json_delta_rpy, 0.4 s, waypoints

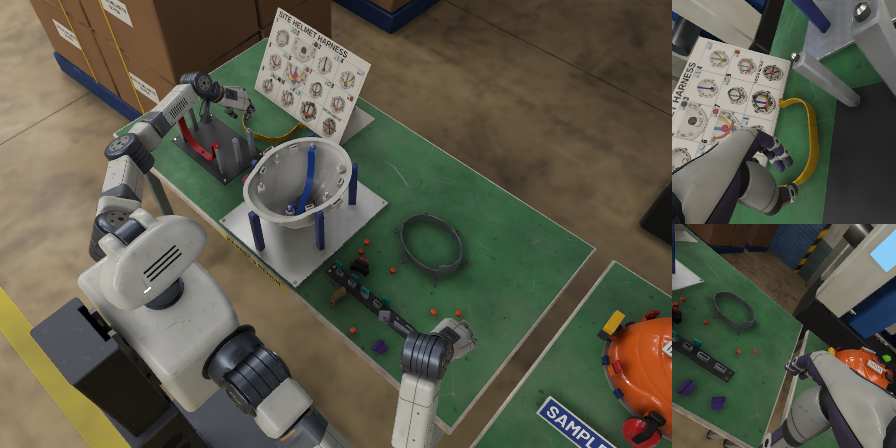R 389 -414 1010, 0 0 -100, 100 0 0, 96, tips 15 -12 123, 21 106 124, 4 106 125, -13 107 122, -28 104 102. L 668 574 815, 22 26 -94, -75 66 0, 22, tips 15 -29 124, 23 -66 125, 7 -65 126, -10 -40 66, -21 -39 59. Base. Camera -73 -557 2113, 41 39 -83, 69 -73 0

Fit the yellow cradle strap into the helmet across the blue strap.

{"right": {"position": {"x": -0.1, "y": 0.1, "z": -0.5}, "thumb": {"thumb_x": -0.1, "thumb_y": 0.0, "thumb_z": 0.0}}, "left": {"position": {"x": 5.8, "y": 5.7, "z": -36.4}, "thumb": {"thumb_x": -0.1, "thumb_y": 0.1, "thumb_z": 0.0}, "index": {"index_x": 0.8, "index_y": -0.3, "index_z": 0.8}, "middle": {"middle_x": -0.1, "middle_y": 0.3, "middle_z": 0.2}, "ring": {"ring_x": 0.0, "ring_y": 0.0, "ring_z": -0.4}, "little": {"little_x": -0.2, "little_y": 0.0, "little_z": -0.5}}, "base": {"forward": 0.0, "left": -0.2, "turn_left": 0.0}}
